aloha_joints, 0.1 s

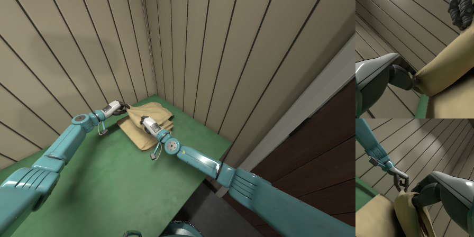R joints 43 -1 -64 69 -86 -15 118, 563 177 111, 60 58 -54, 39 38 84, 1, tips 15 36 126, 21 51 126, 6 53 127. L joints 43 32 -21 54 123 -38 -95, 684 297 104, 63 -36 -69, -52 45 -72, 0, tips 13 -41 123, 17 -58 125, 6 -45 63. Torso joints 305. Base. Head 0 45. Camera 150 0 563, 71 0 -71, 0 -100 0
[0.758, 0.559, -0.365, 0.943, 2.149, -0.667, -1.654, 0.00, 0.013, -0.041, 0.123, 0.017, -0.058, 0.125, 0.006, -0.045, 0.063, 0.754, -0.010, -1.117, 1.198, -1.505, -0.263, 2.055, 0.01, 0.015, 0.036, 0.126, 0.021, 0.051, 0.126, 0.006, 0.053, 0.127, 0.305, 0.000, 0.000, 0.000, -0.002, 0.786]

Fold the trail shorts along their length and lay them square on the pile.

[0.749, 0.560, -0.344, 0.900, 2.169, -0.724, -1.697, 0.00, 0.019, -0.068, 0.110, 0.022, -0.028, 0.110, 0.006, -0.045, 0.063, 0.759, -0.024, -1.170, 1.171, -1.499, -0.306, 2.073, 0.00, 0.019, 0.075, 0.107, 0.019, 0.030, 0.114, 0.005, 0.037, 0.119, 0.306, 0.000, 0.000, 0.000, -0.004, 0.786]
